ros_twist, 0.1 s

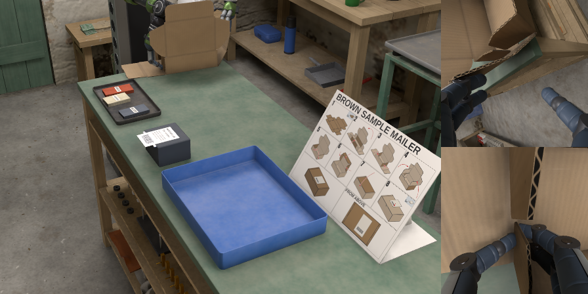R 566 -119 867, 8 17 -98, 3 98 17, 0, tips 0 -4 142, 12 10 145, -12 8 145. L 499 207 933, 61 -48 -63, -50 39 -77, 70, tips 0 44 145, 12 -43 146, -12 -43 147. Base. Camera 2642 -863 1878, -76 37 -54, 44 90 0

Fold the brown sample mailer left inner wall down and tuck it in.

right_twist: {linear: {x: 0.000, y: 0.000, z: 0.000}, angular: {x: 0.00, y: 0.00, z: 0.00}}
right_gripper: {position: 0.000}
right_thumb: {thumb_x: 0.000, thumb_y: 0.000, thumb_z: 0.000}
right_index: {index_x: 0.000, index_y: 0.000, index_z: 0.000}
right_middle: {middle_x: 0.000, middle_y: 0.000, middle_z: 0.000}
left_twist: {linear: {x: -0.059, y: -0.204, z: 0.047}, angular: {x: 0.18, y: 0.42, z: 1.06}}
left_gripper: {position: 0.070}
left_thumb: {thumb_x: 0.000, thumb_y: 0.000, thumb_z: 0.000}
left_index: {index_x: 0.000, index_y: 0.000, index_z: 0.000}
left_middle: {middle_x: 0.000, middle_y: 0.000, middle_z: 0.000}
cmd_vel: {linear: {x: 0.000, y: 0.000}, angular: {z: 0.00}}
